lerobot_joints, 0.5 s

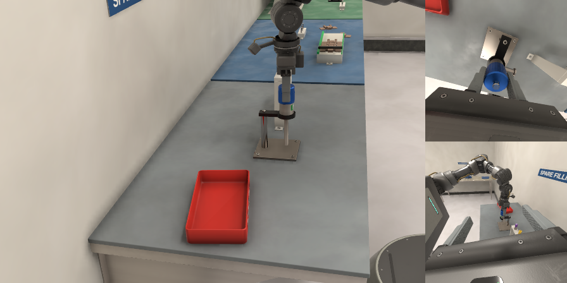R joints 66 71 -32 137 -33 23 -87, 396 -176 443, 21 97 -15, 96 -16 24, 110. L joints 113 23 -115 98 -71 19 -12, 541 192 175, 0 0 -100, 7 -100 0, 44. Torso joints 720. Camera 438 1433 662, 22 -87 -45, -97 -22 -6
{"right_j1.pos": 66.1, "right_j2.pos": 70.7, "right_j3.pos": -31.7, "right_j4.pos": 136.7, "right_j5.pos": -33.0, "right_j6.pos": 23.0, "right_j7.pos": -87.1, "right_grip.pos": 100, "left_j1.pos": 113.5, "left_j2.pos": 23.0, "left_j3.pos": -115.2, "left_j4.pos": 98.5, "left_j5.pos": -71.4, "left_j6.pos": 19.2, "left_j7.pos": -12.0, "left_grip.pos": 40, "t1.pos": 719.7}

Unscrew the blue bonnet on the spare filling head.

{"right_j1.pos": 66.1, "right_j2.pos": 70.8, "right_j3.pos": -31.6, "right_j4.pos": 136.6, "right_j5.pos": -32.9, "right_j6.pos": 23.2, "right_j7.pos": -87.1, "right_grip.pos": 100, "left_j1.pos": 114.0, "left_j2.pos": 22.8, "left_j3.pos": -116.0, "left_j4.pos": 99.0, "left_j5.pos": -70.4, "left_j6.pos": 19.3, "left_j7.pos": 52.1, "left_grip.pos": 31, "t1.pos": 719.5}
